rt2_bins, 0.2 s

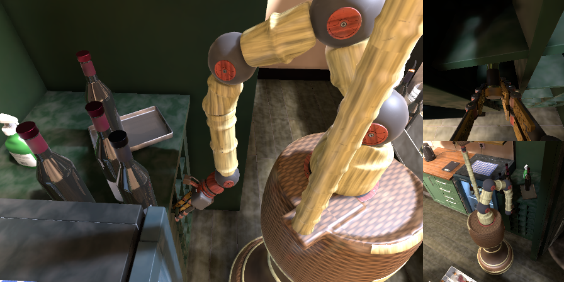R 342 365 633, 25 63 -74, 82 -54 -18, 31. Camera -169 503 1545, 61 -35 -71, -51 -86 -1

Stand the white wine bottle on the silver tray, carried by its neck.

0 119 113 129 124 129 130 255
